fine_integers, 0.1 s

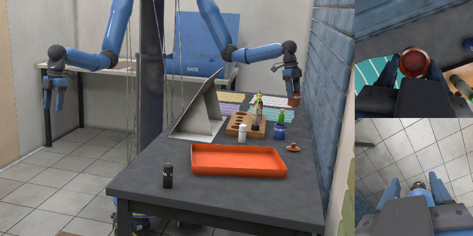R 356 -618 133, 10 -14 -99, -82 -57 0, 60. L 570 485 166, 24 8 -97, 34 -94 0, 57. Base. Camera 1956 -800 568, -86 41 -29, 42 91 4
35601,-61790,13282,27037,-14216,2334,6003,57033,48548,16574,-30282,-5329,-3946,5745,0,0,0

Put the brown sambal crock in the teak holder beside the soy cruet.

35561,-61802,13290,27039,-14217,2341,6003,53246,49377,17043,-30592,-4017,-3981,5143,-3,8,1
